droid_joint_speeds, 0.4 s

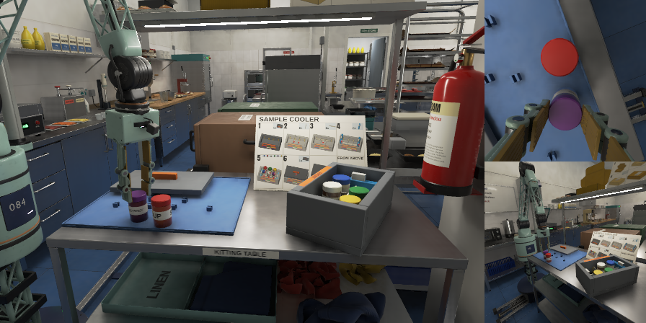R joints 5 34 131 7 21 -161, 566 -31 964, -9 5 -99, -50 -87 0, 53. Torso joints 200. Base. Camera 988 -861 1302, -12 95 -28, 99 12 -2

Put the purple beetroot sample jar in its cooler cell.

[0.00, -0.12, -0.04, -0.04, 0.16, 0.05, 0.75, 0.000, 0.000, 0.000, 0.000]
